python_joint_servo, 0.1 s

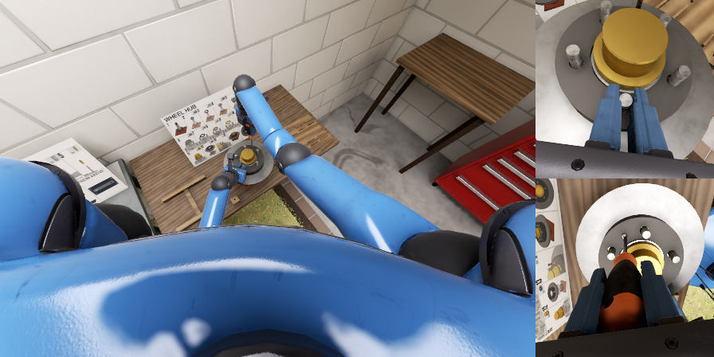R joints -33 52 45 0 -97 -110, 606 127 264, 0 1 -100, -60 -80 0, 33. L joints -3 -17 106 12 -43 164, 485 159 130, 72 -19 -67, -25 -97 0, 13. Torso joints 823. Base. Camera 89 4 917, 40 3 -92, 8 -100 0
right.servo_j([-0.575, 0.905, 0.792, 0.008, -1.696, -1.924])
right.gripper.move(0.033)
left.servo_j([-0.058, -0.300, 1.858, 0.215, -0.744, 2.856])
left.gripper.move(0.013)
torso.move(0.823)
base.move(0.000, 0.000, 0.000)

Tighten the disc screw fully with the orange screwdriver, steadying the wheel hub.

right.servo_j([-0.573, 0.912, 0.776, 0.010, -1.684, -1.928])
right.gripper.move(0.000)
left.servo_j([-0.054, -0.301, 1.860, 0.218, -0.744, 2.851])
left.gripper.move(0.000)
